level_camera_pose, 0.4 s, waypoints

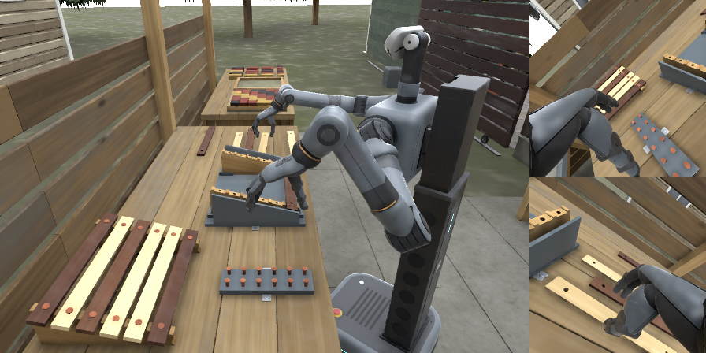R -8 614 1601, -1 100 -9, -100 0 6, 50, tips 17 14 124, 27 80 125, 6 80 125, -16 80 121. L 28 438 697, 0 100 0, 98 0 -19, 96, tips 17 13 122, 29 -106 123, 6 -107 125, -18 -107 121. Base. Camera 702, 0 47 88, 100 1 0
R498653650499600491400500506050t500500500i500500500m500500500r500500500 L507610424500600500598500481096t500500500i500500500m500500500r500500500 B500500500

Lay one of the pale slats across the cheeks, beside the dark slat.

R495665662499600492400500507050
